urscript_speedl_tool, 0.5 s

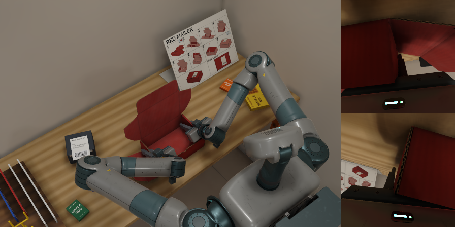R 70 1384 1074, -45 59 67, -77 13 -63, 20. L -112 1379 916, -53 55 65, -78 0 -63, 2. Base. Camera 1413, 0 77 64, 100 0 0

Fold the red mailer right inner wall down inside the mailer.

speedl(in_tool([0.001, -0.002, 0.010, 0.02, -0.05, 0.00]), a=5) # right
rq_move(221) # right
speedl(in_tool([0.000, 0.001, 0.001, 0.00, 0.00, 0.00]), a=5) # left
rq_move(255) # left
set_base([0.000, 0.000, -0.002])
